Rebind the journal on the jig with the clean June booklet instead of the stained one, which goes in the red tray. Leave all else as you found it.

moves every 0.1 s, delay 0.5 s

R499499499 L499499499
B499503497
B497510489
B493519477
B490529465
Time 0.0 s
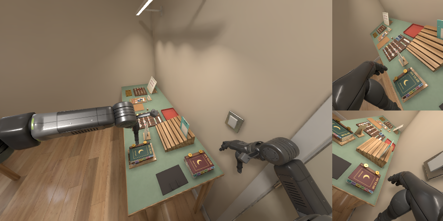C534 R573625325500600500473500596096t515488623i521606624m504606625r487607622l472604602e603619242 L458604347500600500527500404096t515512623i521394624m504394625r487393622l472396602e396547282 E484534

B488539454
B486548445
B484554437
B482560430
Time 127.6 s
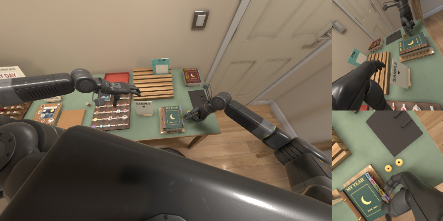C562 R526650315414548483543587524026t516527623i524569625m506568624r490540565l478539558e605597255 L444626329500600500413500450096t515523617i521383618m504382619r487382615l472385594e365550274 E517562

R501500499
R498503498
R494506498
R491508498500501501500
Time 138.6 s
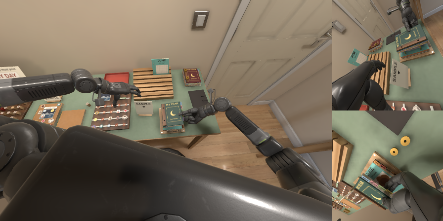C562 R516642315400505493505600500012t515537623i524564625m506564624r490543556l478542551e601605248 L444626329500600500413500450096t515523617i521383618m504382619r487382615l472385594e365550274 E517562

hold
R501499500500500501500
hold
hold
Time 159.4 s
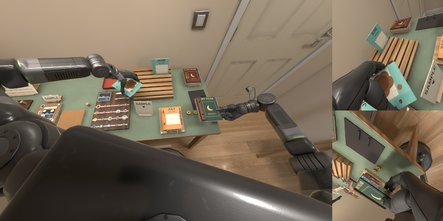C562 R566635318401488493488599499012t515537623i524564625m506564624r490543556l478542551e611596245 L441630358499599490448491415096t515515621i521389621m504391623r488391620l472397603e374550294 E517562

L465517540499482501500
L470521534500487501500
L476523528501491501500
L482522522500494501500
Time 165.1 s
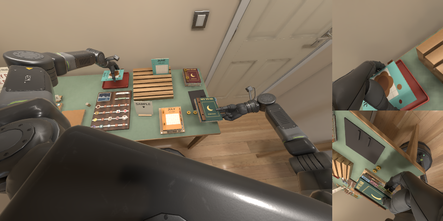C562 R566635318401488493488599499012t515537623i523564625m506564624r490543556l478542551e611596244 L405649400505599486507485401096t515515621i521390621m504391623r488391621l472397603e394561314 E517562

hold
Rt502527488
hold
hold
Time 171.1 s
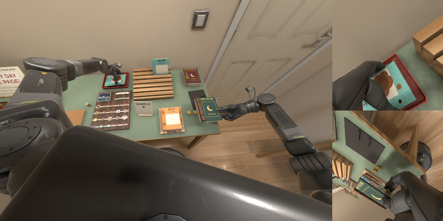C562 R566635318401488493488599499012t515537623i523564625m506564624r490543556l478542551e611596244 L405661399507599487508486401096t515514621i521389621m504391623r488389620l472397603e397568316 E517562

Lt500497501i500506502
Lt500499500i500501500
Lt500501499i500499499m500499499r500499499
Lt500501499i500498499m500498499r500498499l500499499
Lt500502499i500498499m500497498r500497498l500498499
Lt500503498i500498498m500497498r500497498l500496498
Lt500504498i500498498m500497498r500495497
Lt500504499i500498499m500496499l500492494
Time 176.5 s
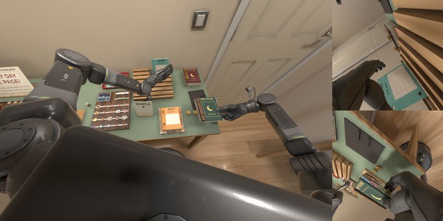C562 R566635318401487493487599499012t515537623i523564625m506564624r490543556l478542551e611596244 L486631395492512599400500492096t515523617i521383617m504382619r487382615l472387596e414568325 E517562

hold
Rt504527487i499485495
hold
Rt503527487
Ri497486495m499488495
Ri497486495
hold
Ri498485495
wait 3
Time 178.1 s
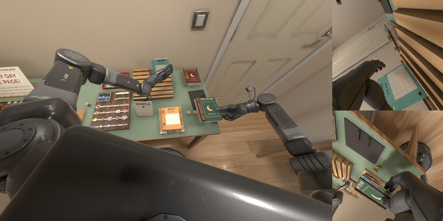C562 R566635318401487493487599499012t515537623i524564625m505564624r490543556l478542551e611596244 L487631395492512599400500492096t515523617i521383617m504382619r487382615l472387596e414568325 E517562

hold
Rt502527487
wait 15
Rt502527487
hold
hold
hold
hold
hold
hold
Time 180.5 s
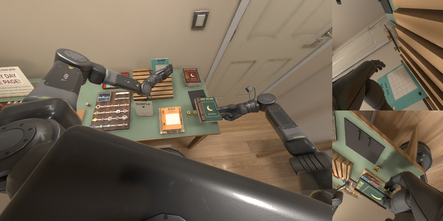C562 R566635318401487493487599499012t515537623i524564625m505564624r490543556l478542551e611596244 L486631395492512599400500492096t515523617i521383617m504382619r487382615l472387596e414568325 E517562

L499500504502499500500
L499501509505499501500
L499502514506499501500
L499501516505499501500
L498500516
L498500512501500500500t500498501i500502502m500503502r500502502l500509506
L498499507t500491505i500508505m500508505r500507505
L499499503t500491505i500509505m500506503r500506504l500503503
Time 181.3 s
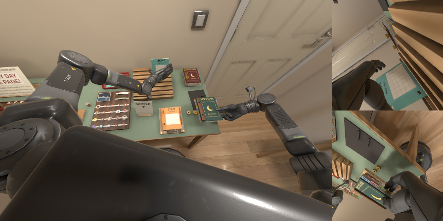C562 R566635318401487493488599499012t515537623i524564625m505564624r490543556l478542551e611596244 L486632397491508599400500491096t515523617i521383617m504382619r487382615l472387596e415569325 E517562

Lt500495501i500502500m500500499r500505503
Lt500494501i500501500m500499499
L499499500t500491501i500503500m500500499
hold
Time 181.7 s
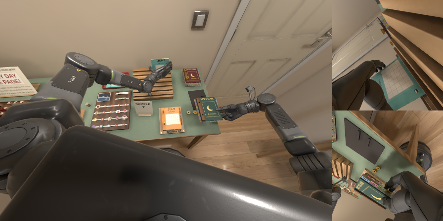C562 R566635318401487493487599499012t515537623i524564625m505564624r490543556l478542551e611596244 L486632404490505599401500490096t515522618i521384618m504384620r487383616l472393600e418571325 E517562

Rt502527487 Lt500494502i500506503m500503501r500503501l500501501
Li499507503r500504501
hold
Lt500493502m500501501l500501501
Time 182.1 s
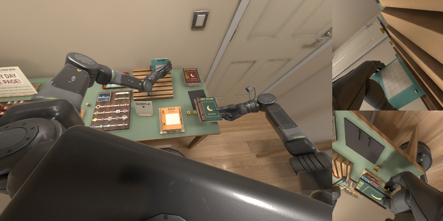C562 R566635318401487493488599499012t515537623i524564625m505564624r490543556l478542551e611596244 L486632404490505599401500490096t515516620i521387620m504387621r487389619l472393600e419572326 E517562

Li500506502r500501500
hold
hold
hold
hold
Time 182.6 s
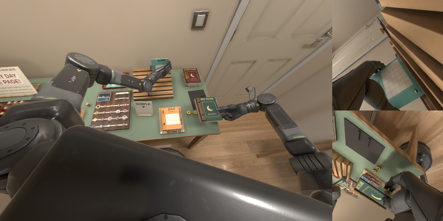C562 R566635318401487493487599499012t515537623i524564625m505564624r490543556l478542551e611596244 L486632404490505599400500490096t515515621i521388620m504390622r487390620l472394601e419572326 E517562

hold
hold
hold
hold
hold
Lt499495501i500508503r501503501
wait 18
Lt500496501m500501500r499503501
hold
hold
hold
hold
L500497499501500500500
L500494498503500500500
L499487497504500500500
L499480495504500500500
L500472492501500500500
L502468487497500500500
L504469476491500499500e482473499
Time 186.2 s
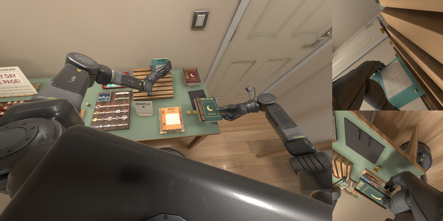C562 R566635318401487493487599499012t515537623i524564625m505564624r490543556l478542551e611596244 L486632404490504599401500490096t515515621i521388620m504391622r487389619l472395602e419572326 E517562

Rm500489496 L507475464485500498500e482470498
L510484454478500498500e484472497
L511492448472500497500t498495501i500508503r501503501e487472497
Rt502527487 L511502445467500497500e494472499
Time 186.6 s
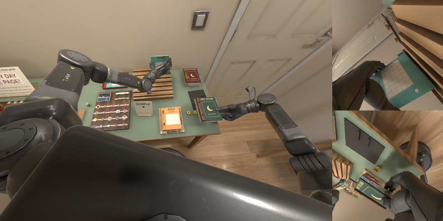C562 R566635318401487493487599499012t515537623i524564625m505564624r490543556l478542551e611596244 L486623401490501599401500490096t515515621i521388620m504391622r487390619l472395602e415569325 E517562

Rm500488495 L512509444464500497500e499473501
L512513445462500497500e504475502
L512515445461500496500
L512515446462500496500e505485502
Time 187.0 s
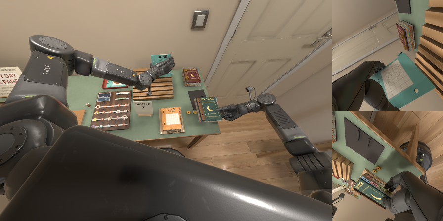C562 R566635318401487493487599499012t515537623i524564625m506564624r490543556l478542551e611596244 L489615386490526596401499490096t515515621i521388620m504391622r487390619l472395602e408557324 E517562

L511518448464500496500e508491503
L510521453469500497500
L509526458473499498500
L509529463478499498500
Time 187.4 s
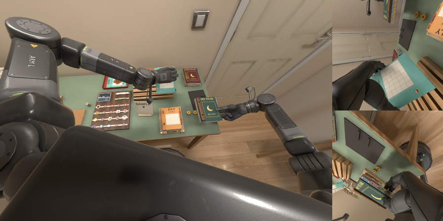C562 R566635318401487493487599499012t515537623i524564625m506564624r490543556l478542551e611596245 L494621362492570571400498491096t515515621i521388620m504391622r488390619l472395602e406546324 E517562

L508531466482500498500
L506530470485500499500
L504526473488500499500
L502518482493500499500
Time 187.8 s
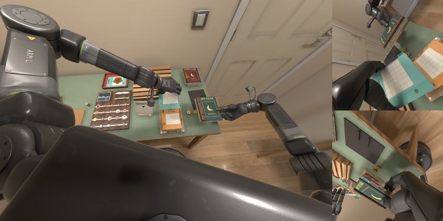C562 R566634318401487493488599499012t515537623i524564625m506564624r490543556l478542551e611596244 L499630340496595530400499492096t515515621i521388620m504391622r488390619l472395602e409541326 E517562

L501510489497500499500
hold
hold
hold
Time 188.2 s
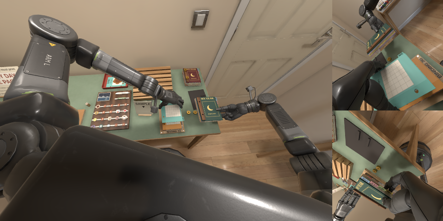C562 R566634318401487493487599499012t515537623i524564625m506564624r490543556l478542551e611596244 L502643326497600505400498491096t515515621i521388620m504391622r488390619l472395602e415547328 E517562

L499499499
Rt503527487
hold
hold
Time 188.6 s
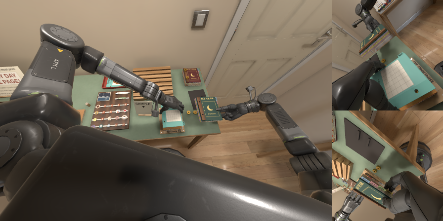C562 R566634318401487493487599499012t515537623i524564625m506564624r490543556l478542551e611596244 L503647322498600501400499492096t515515621i521388620m504391622r488390619l472395602e417552329 E517562

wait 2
L499501500498500500500
L499502500497500500500
L500503500497500500500
L500503499496500500500
L499503500
L499503500
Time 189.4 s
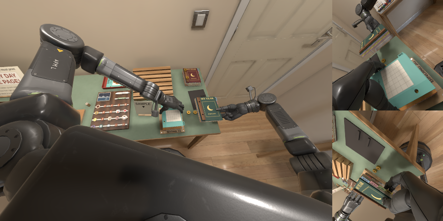C562 R566634318401487493487599499012t515537623i524564625m506564624r490543556l478542551e611596244 L503647322498600501400499492096t515515621i521388620m504391622r488390619l472395602e416553329 E517562

L499504499
L499506499
L499505499
L500504499
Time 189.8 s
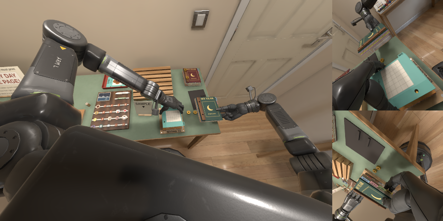C562 R566635318401487493487599499012t515537623i524564625m506564624r490543556l478542551e611596244 L503649322498600495400498492096t515515621i521388620m504391622r488390619l472395602e419551330 E517562

hold
hold
hold
L499499499
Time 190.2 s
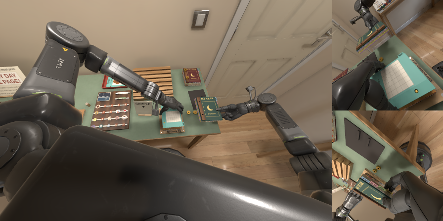C562 R566634318401487493487599499012t515537623i524564625m506564624r490543556l478542551e611596244 L503651322498600495400498492096t515515621i521388620m504391622r488390619l472395602e420552330 E517562

hold
hold
Rt503527487
hold
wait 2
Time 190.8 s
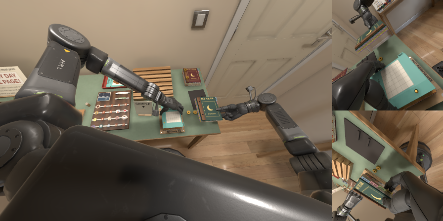C562 R566635318401487493487599499012t515537623i524564625m506564624r490543556l478542551e611596244 L503652322498600495400498492096t515515621i521388620m504391622r488390619l472395602e420553330 E517562

Rm499488495
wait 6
L499501499
L499504499
L499507499
L500509499
L500508499
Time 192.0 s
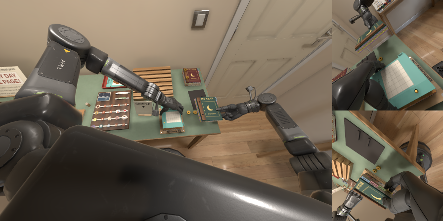C562 R566635318401487493487599499012t515537623i524564625m506564624r490543556l478542551e611596244 L503652322498600495400498492096t515515621i521388620m504391622r488390619l472395602e420553330 E517562

L499505499
hold
Lt500496501i499506502r500502501
Lt500499500i500502501r500501500
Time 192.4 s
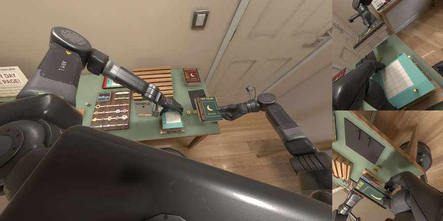C562 R566635318401487493487599499012t515537623i524564625m506564624r490543556l478542551e611596244 L503654322498600495400498492096t515515621i521388620m504391622r488390619l472395602e420555330 E517562

Lt500501500i500499500m500499500r500499500
Lt500501499i500499499m500499499r500499499l500498499
Lt500502499i500498499m500498499r500498499l500497498
L499501499t500502498i500498498m500497498r500497498l500497498
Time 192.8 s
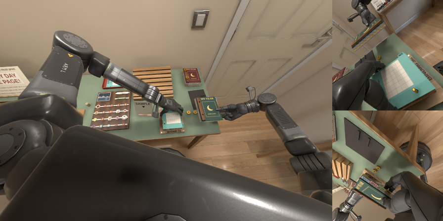C562 R566634318401487493488599499012t515537623i524564625m506564624r490543556l478542551e611596244 L503656322499600495400499492096t515515621i521388621m504390622r488390619l472395602e420557329 E517562

Lt500503498i500497498m500496498r500497498l500497498
Li500500499
Li500501501m500497499
L499496499t500502499i500501500m500499500r500499499l500496497
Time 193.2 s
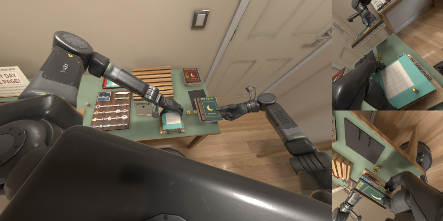C562 R566635318401487493487599499012t515537623i524564625m506564624r490543556l478542551e611596244 L503656322499600495400499492096t515517620i521387620m504390621r487388619l472394601e420557329 E517562

L499492499t500502499i500499500r500498499
L499485499t500502499m500499500
L499477499
L496468500t500501500
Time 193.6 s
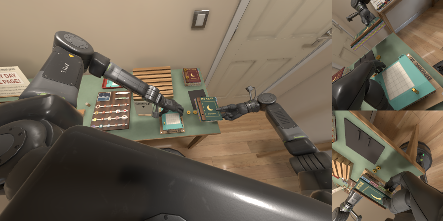C562 R566634318401487493487599499012t515537623i524564625m506564624r490543556l478542551e611596244 L503657322498600495400498492096t515519618i521385618m504386619r487385617l472390599e420557329 E517562

L491463499500499499500
R497499499t504527486 L478463500500497500500e470474489
R492499499 L465466500500495500500e454484479
R483499498501500499500t503527487 L455470501500493500500e440495468
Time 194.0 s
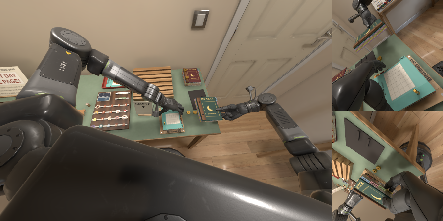C562 R566634318401487493487599499012t515537623i524564625m506564624r490543556l478542551e611596244 L503652322498600495400498492096t515522617i521384618m504385619r487384616l472387596e420555329 E517562

R473501497501500497500t503527487i498484494 L450476501501492500500t500501499i500499499m500498499r500499499l500499499e436504459
R462500497501500496500 L447480503501490500500e436510450
R454501497500500496500 L445486505501489500500m500499500e442513443
R450502497500500496500 L442491507501488500500e449514438
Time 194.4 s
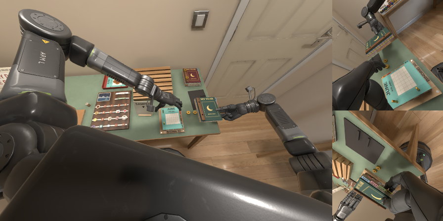C562 R565636318401487493487599499012t515537623i524564625m506564624r490543556l478542551e610597244 L497639322499600495401498489096t515522617i521384618m504384619r487383616l472387596e413545327 E517562

R450502497501500496500 L442493508501487500500
R452502496501500496500 L444495508501487501500
R455503496501500496500 L450496508502488501500
R460504497501500496500 L462496506502490501500
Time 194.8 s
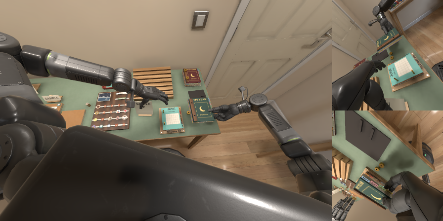C562 R553636317401492492492600500012t515537623i524564625m506564624r490543556l478542551e610598243 L477629324500600497403499476096t515523617i522383617m504383618r487383615l472387596e387545311 E517562

R465505498501500497500 L475497504501493500500
R473505498500500498500 L489498502
R480505499500500499500 L497499501
R488504499500500499500
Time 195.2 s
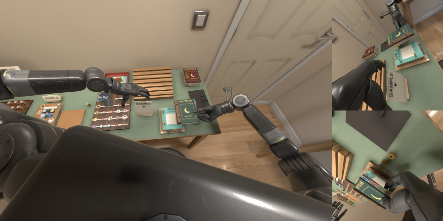C562 R533638316400498492498600500012t515537623i524564625m506564624r490543556l478542551e607601245 L453627327501600498409500459096t515523616i522383617m504383619r487382615l472387596e370549286 E517562

R493502499
hold
hold
hold
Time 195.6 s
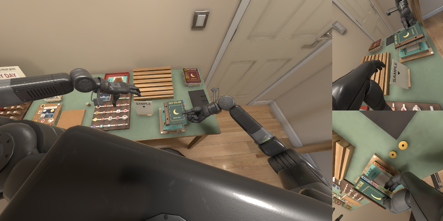C562 R519640315400503492503600501012t515537623i524564625m506564624r490543556l478542551e602604248 L444626329501600500413501451096t515523616i522383617m504383619r487382615l472387596e365551274 E517562

hold
L502499500
L503499500
hold
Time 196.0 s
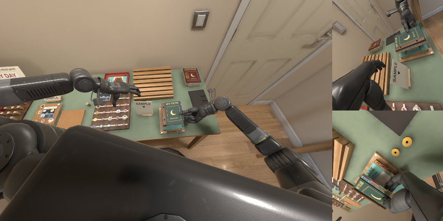C562 R516641315400504492504600501012t515537623i524564625m506564624r490543556l478542551e600606249 L444626329501600500413501451096t515523616i522383617m504383619r487382615l472387596e365551273 E517562

hold
hold
Rt502527487
hold
hold
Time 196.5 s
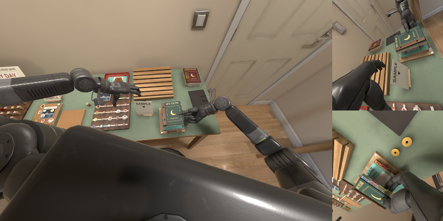C562 R516641315400504492504600501012t515537623i524564625m506564624r490543556l478542551e600606249 L444626329501600500413501451096t515523616i522383617m504383619r487382615l472387596e365551274 E517562

hold
Rt503527487
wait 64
R500497499501500498500e503495503
R500496499501500495500
R500495499502500493500
R500495499502500492500
R500495499501500494500
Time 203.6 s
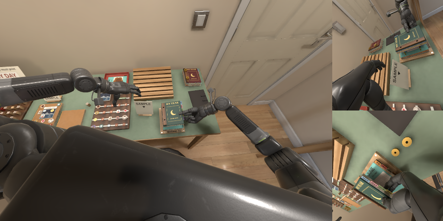C562 R516641315400504492504600501012t515537623i524564625m506564624r490543556l478542551e600606249 L444626329501600500413501451096t515523616i522383617m504383619r487382615l472387596e365551274 E517562

R500498499500500496500
R500501499
R500503500i497484494
R501505500
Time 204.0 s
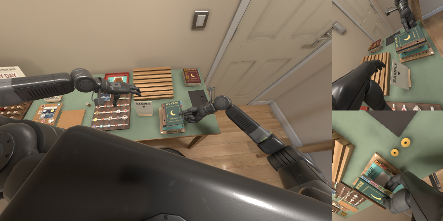C562 R516641315401512492512599503012t515537623i524564625m506564624r490543556l478542551e602603250 L444626329501600500413501451096t515523616i522383617m504383619r487382615l472387596e365551274 E517562

R501506499
R501505499
R501504499
R501502500
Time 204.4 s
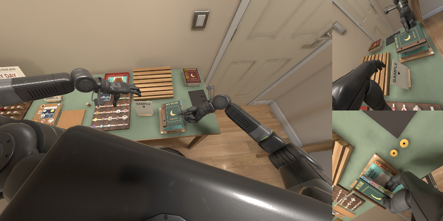C562 R516641315402518492517598503012t515537623i524564625m506564624r490543556l478542551e602602252 L444626329501600500413501451096t515523616i522383617m504383619r487382615l472387596e365551274 E517562

hold
Rt502527487
hold
hold
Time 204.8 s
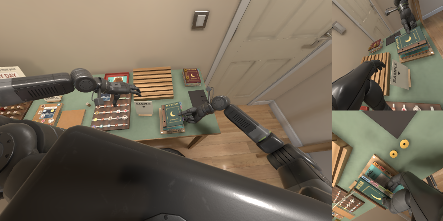C562 R516643315402517492517598503012t515537623i523564625m506564624r490543556l478542551e602603251 L444626329501600500413501451096t515523616i522383617m504383619r487382615l472387596e365551274 E517562

hold
hold
hold
hold
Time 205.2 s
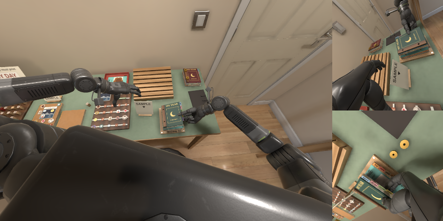C562 R516644315402517492517598503012t515537623i523564625m506564624r490543556l478542551e601603251 L444626329501600500413501451096t515523616i522383617m504383619r487382615l472387596e365551274 E517562

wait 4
Rt502526488
R501500499
R500502499501500500500
R500504499501500499500
R500505499501500499500
R501505499501500499500t502527487
R501505499501500499500
R500503500
hold
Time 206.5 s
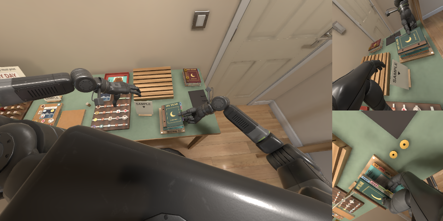C562 R516644315402517492517598503012t515537623i523564625m506564624r490543556l478542551e601603251 L444626329501600500413501451096t515523616i522383617m504383619r487382615l472387596e365551274 E517562

R501499500500501500500t501514495i499492498m500494498
Rt501500500i500499500m500499500
R501499500499500499500t500499500i500501500m500501500
R501499500499500499500t500499500i500501500m500502500
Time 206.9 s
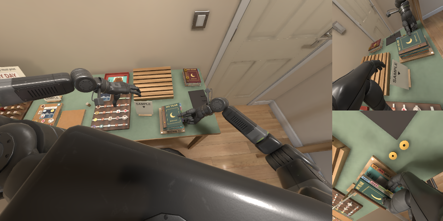C562 R516647315402520492520598504012t514537623i523564625m506564624r490543556l478542551e601604251 L444626329501600500413501451096t515523616i522383617m504383619r487382615l472387596e365551274 E517562

R501499499499500497500t500501500m500500499
R504498496499500495500t500500499m500500499
R507498495500500492500t500494500i500505500m500504500r500499501l500499501
R509499494501501490500t500491501i500506500m500506501r500500503
